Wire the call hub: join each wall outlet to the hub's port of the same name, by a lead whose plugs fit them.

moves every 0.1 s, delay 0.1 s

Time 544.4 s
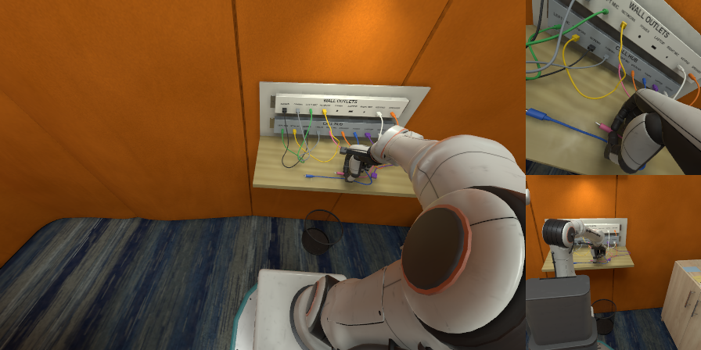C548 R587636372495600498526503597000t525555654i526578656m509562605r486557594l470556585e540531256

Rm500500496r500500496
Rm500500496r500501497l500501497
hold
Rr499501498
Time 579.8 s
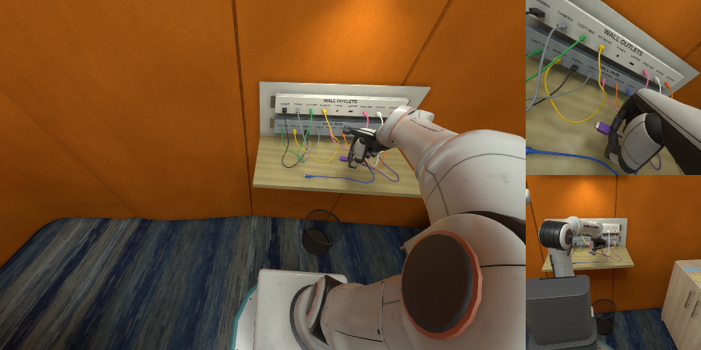C548 R587619377493600506540497592000t524556655i527576657m509562597r486559587l470557578e537531251

R498485499501519500500
R499485500501518501500
R499486501500518501500
R499486501500519500500
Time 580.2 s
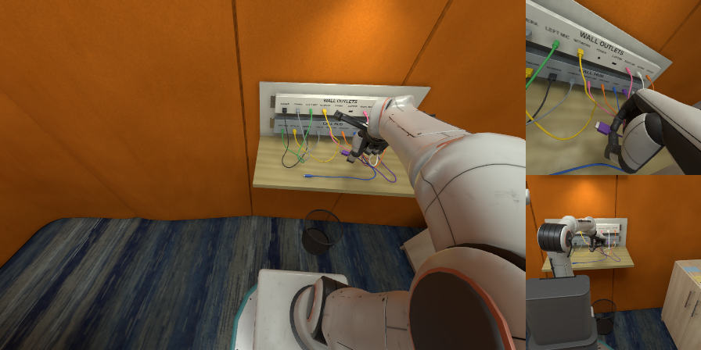C548 R587613377494599509564496577000t524556655i527576657m509562598r486559587l470557578e537532247

R500485502500519500500
R500485502500519501500
R500486503500519501500
R500485505500519501500
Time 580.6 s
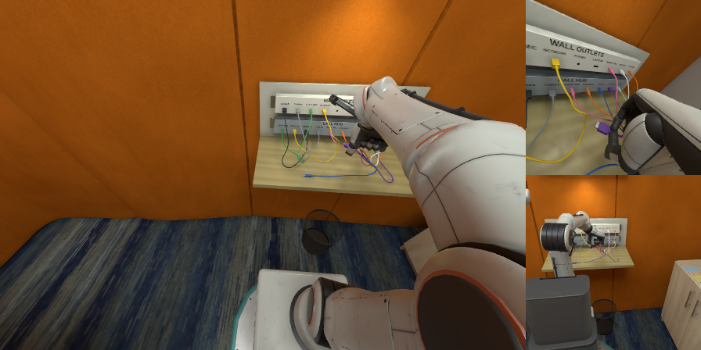C548 R586607378496599512583497555000t524556655i527576657m509562598r486559587l470557578e538532247

R500483507501519501500
R501482509502519501500
R501483511502518501500
R502485512501518501500
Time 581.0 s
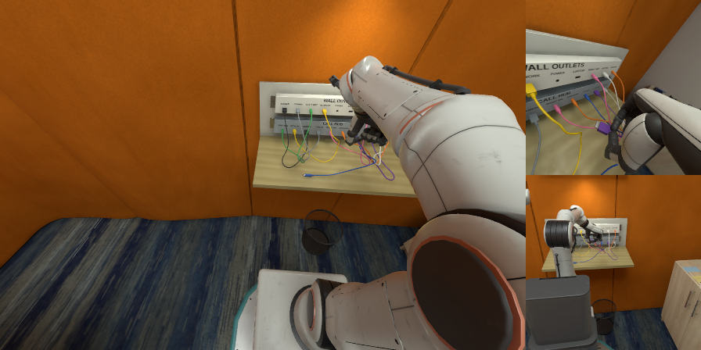C548 R587599382499599516596496529000t524556655i527576657m509562598r486559587l470557578e540531253

R503486513501518501500
R505487517502518501500
R508490522502517501500
R509496525501514501500
